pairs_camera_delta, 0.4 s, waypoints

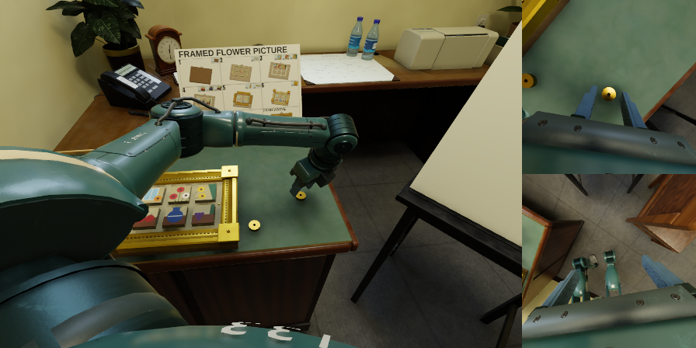R 355 112 213, 0 73 68, 80 41 -44, 110. L 107 35 656, -22 54 81, 81 -36 46, 41. Base. Head 37 43. Camera 1274, 0 -73 -68

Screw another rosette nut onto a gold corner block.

L: position x=-1 y=-9 z=-6 rotation rx=-14.7 ry=+17.5 rz=+2.0 | base forward=+0 left=+0 turn_left=+0.0 | head pan=-0.1 tilt=+0.0
